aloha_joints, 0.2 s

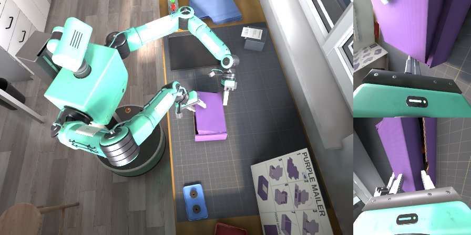R joints 123 7 -117 109 77 -53 -2, 560 95 109, 53 21 -82, -76 -30 -57, 50. L joints 85 51 -89 89 128 -53 40, 674 182 66, 14 -77 -63, -24 59 -77, 0. Torso joints 478. Base. Camera 700 -398 1101, -21 37 -90, 94 33 -8
[1.490, 0.894, -1.550, 1.547, 2.234, -0.918, 0.698, 0.00, 2.152, 0.115, -2.036, 1.896, 1.346, -0.927, -0.033, 0.45, 0.478, 0.000, 0.000, 0.000]

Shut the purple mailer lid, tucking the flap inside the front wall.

[1.494, 0.901, -1.546, 1.547, 2.237, -0.928, 0.697, 0.00, 2.117, 0.111, -1.989, 1.781, 1.641, -1.004, -0.296, 0.54, 0.478, 0.000, 0.000, 0.000]
